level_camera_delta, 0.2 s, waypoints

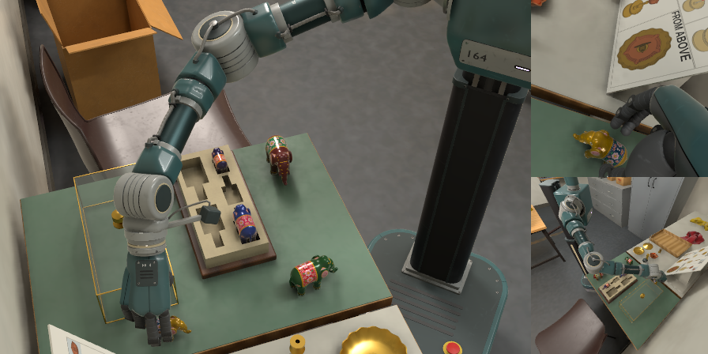R -170 1030 617, 0 100 2, 3 2 -100, 41, tips 15 19 124, 24 75 126, 6 75 125, -10 40 66, -21 39 60. Base. Camera 1079, 0 74 67, 100 0 0

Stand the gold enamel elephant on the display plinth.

R501512500500500500501t500500500i500499500m500500500r500500500l500500500 B500500500
